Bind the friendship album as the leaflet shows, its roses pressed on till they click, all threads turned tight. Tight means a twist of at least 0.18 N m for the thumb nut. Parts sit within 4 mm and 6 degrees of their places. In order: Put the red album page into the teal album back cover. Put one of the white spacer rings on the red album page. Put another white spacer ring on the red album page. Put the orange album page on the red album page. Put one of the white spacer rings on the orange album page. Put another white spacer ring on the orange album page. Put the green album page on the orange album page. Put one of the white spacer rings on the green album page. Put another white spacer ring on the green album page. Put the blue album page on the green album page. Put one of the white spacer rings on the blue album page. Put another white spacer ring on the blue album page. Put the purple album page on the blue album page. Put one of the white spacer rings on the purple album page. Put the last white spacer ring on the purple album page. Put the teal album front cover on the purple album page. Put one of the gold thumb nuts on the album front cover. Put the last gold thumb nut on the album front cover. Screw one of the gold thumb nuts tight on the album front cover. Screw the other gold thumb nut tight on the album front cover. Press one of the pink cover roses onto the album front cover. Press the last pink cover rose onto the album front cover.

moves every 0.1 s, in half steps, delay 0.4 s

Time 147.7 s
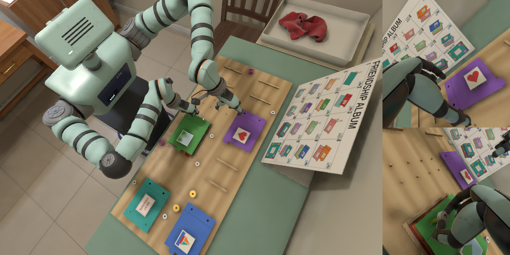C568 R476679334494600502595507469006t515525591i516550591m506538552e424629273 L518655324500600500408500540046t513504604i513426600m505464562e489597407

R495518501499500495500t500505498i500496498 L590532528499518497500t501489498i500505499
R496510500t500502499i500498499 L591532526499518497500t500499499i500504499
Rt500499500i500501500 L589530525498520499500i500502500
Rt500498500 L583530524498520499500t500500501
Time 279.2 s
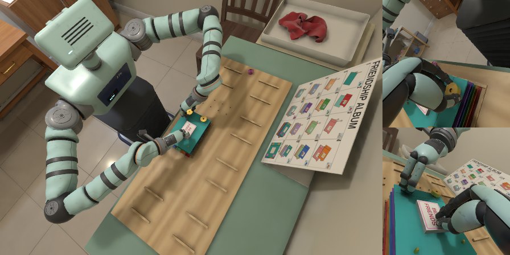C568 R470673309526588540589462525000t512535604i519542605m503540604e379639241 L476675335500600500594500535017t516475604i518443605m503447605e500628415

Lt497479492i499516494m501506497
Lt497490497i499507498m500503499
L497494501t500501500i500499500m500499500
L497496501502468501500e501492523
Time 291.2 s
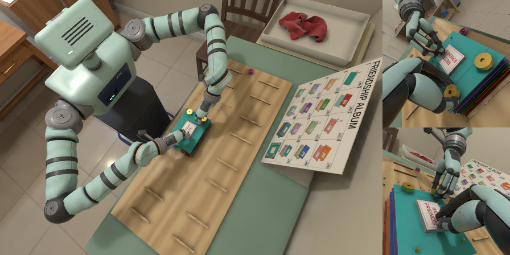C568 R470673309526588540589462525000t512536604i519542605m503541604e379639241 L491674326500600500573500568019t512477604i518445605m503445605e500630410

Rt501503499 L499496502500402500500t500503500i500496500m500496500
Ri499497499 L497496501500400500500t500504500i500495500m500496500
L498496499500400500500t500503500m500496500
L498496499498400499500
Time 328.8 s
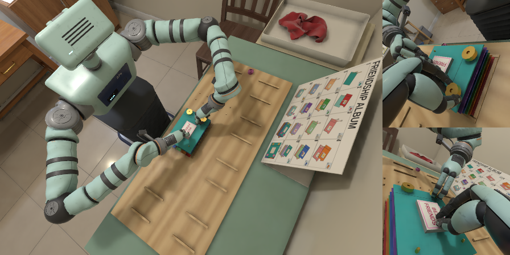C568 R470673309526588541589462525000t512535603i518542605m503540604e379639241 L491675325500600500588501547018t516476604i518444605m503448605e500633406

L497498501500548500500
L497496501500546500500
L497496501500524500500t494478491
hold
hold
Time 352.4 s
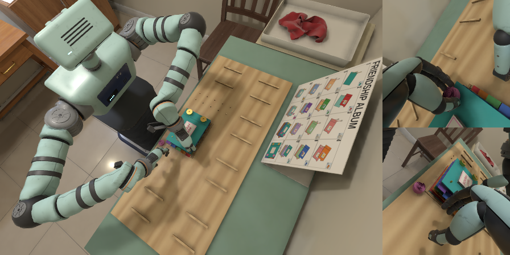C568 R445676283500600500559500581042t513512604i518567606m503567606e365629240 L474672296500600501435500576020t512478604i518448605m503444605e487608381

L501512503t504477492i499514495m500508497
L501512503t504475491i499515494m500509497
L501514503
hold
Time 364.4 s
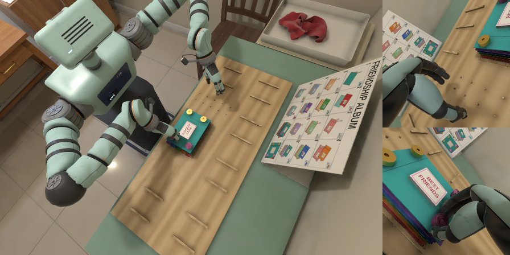C568 R458674308500600500590500456025t513518604i518555605m503556605e401613255 L503664357500600500443500582057t513496604i518426605m503426605e486611450

R470438439t500496500i500504500m500505500
R471448438t500491500i500508500m500510500
R476462449m500509500
R482476467
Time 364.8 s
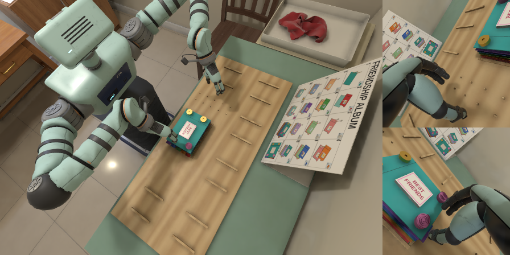C568 R455663303500600500590500456040t513513604i518566605m503565605e394608253 L503664357500600500443500582057t513496604i518426605m503426605e485611450

R491486483
hold
hold
hold
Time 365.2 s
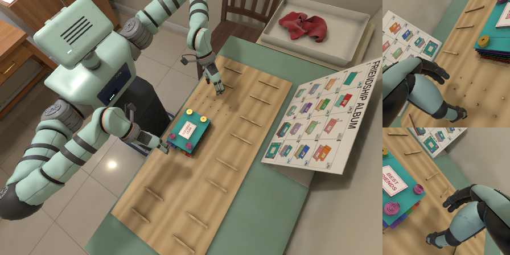C568 R450653291501600500590500456055t513506604i518573605m503573605e377606247 L503664357500600500443500582057t513496604i518426605m503426605e485611450

hold
hold
hold
hold
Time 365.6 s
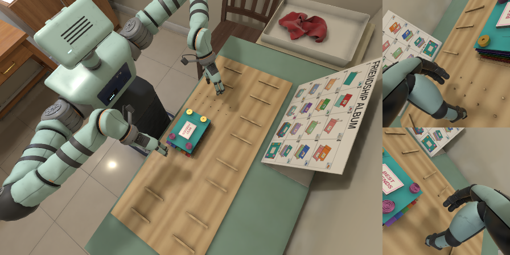C568 R449652290500600500590500456057t513504604i518574605m503574605e375606247 L503664357500600500443500582057t513496604i518426605m503426605e486611450

hold
hold
hold
hold
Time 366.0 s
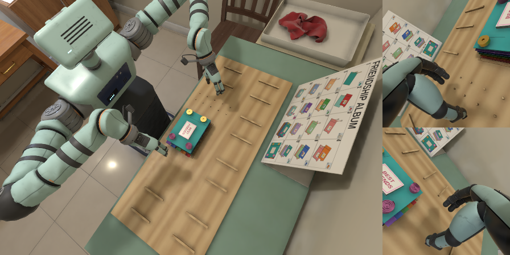C568 R449652290500600500590500456057t513504604i518574605m503574605e375606247 L503664357500600500443500582057t513496604i518426605m503426605e486611450

hold
hold
hold
hold
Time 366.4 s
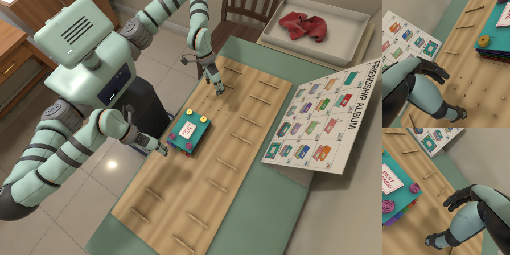C568 R449652290500600500590500456057t513504604i518574605m503574605e375606247 L503664357500600500443500582057t513496604i518426605m503426605e486611450

done
